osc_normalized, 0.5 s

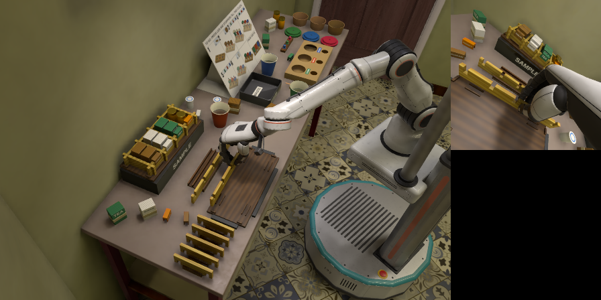R 385 648 85, 1 0 -100, 91 42 1, 5, tips 21 54 177, 34 80 178, 9 81 178, -14 60 80, -31 59 72. Base. Camera -298 1282 1188, 50 -44 -75, -64 -77 1

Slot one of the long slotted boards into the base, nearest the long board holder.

[-0.044, -0.025, -0.024, 0.000, 0.000, 0.000, 1.00, 0.000, 0.000, 0.000, 0.000, 0.000, 0.000, 0.000, 0.000, 0.000, -0.005, 0.009, -0.006, 0.000, 0.000, 0.000, 0.000, 0.000, 0.000]
